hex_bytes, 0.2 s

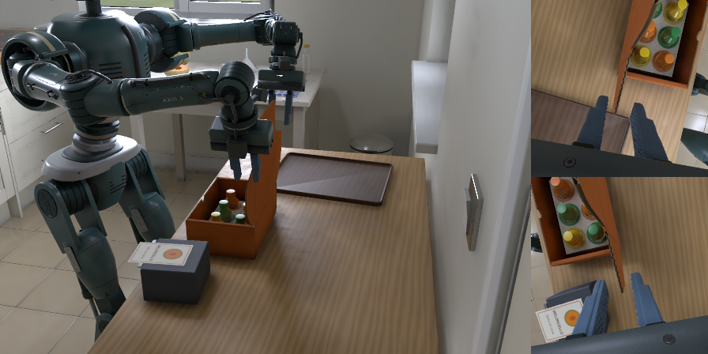R -39 455 1006, 7 95 31, 97 0 -22, 27. L 31 455 1329, -7 95 -31, -97 1 22, 27. Base. Camera 1536, 0 42 91, 100 1 0

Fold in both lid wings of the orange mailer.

800800800800800800C0D800800800800800800C0A800800800
